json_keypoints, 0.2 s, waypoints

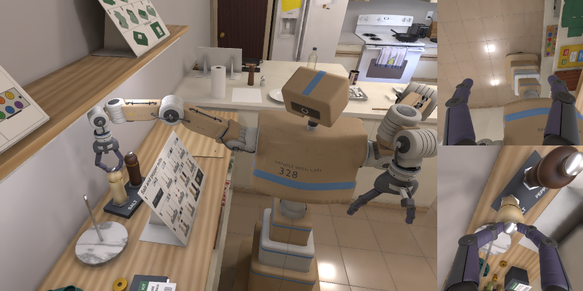R 208 -772 213, 1 0 -100, -52 86 0, 16, tips 0 -17 145, 0 16 146. L 378 157 342, 0 0 -100, 0 -100 0, 126, tips 0 75 146, 0 -74 147. Base. Camera 948 -182 902, -81 -16 -56, -20 98 1
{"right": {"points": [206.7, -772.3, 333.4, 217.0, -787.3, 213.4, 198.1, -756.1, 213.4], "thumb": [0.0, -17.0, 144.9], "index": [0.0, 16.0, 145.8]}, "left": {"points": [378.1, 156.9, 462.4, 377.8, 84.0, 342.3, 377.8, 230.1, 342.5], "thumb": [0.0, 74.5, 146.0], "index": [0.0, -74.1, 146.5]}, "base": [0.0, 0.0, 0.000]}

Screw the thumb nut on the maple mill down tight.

{"right": {"points": [207.5, -771.4, 333.5, 204.4, -782.3, 213.5, 211.3, -760.8, 213.5], "thumb": [0.0, 8.8, 131.2], "index": [0.0, -22.8, 123.0]}, "left": {"points": [378.2, 156.3, 462.5, 378.1, 83.3, 342.5, 378.0, 229.4, 342.5]}, "base": [0.0, -0.2, 0.001]}
